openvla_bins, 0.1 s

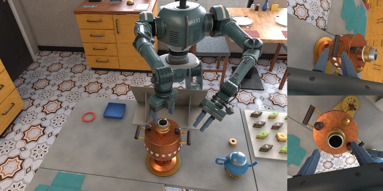R 82 86 955, 5 76 65, 80 -42 43, 76. L 247 139 1010, -58 80 13, -80 -54 -25, 30. Base. Camera 1024, -5 -76 -64

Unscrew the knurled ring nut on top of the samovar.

129 134 134 128 128 128 176 122 134 131 128 128 128 69 128 128 128
